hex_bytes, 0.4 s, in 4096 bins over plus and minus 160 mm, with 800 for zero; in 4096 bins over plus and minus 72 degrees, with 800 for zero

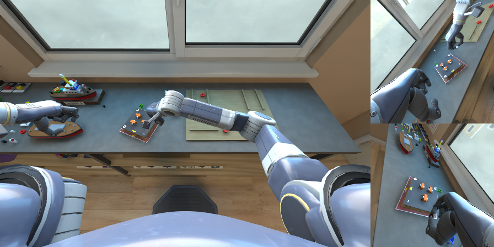R -139 530 349, -1 100 1, -76 -2 65, 3, tips 18 33 106, 19 58 108, 6 45 64, -10 41 58, -22 41 52. L -419 398 242, 1 100 0, -48 0 -88, 21, tips 17 -22 107, 17 -72 108, 6 -43 74, -10 -40 66, -21 -39 60. Base. Head 0 57. Camera 631, 0 84 54, 100 0 0

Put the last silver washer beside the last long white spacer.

B1B96D9347FD80F70EFED800800800800800800800800800800800800800800800800800800800800800C8E800800800800800800800800800800800800800800800800800800800800
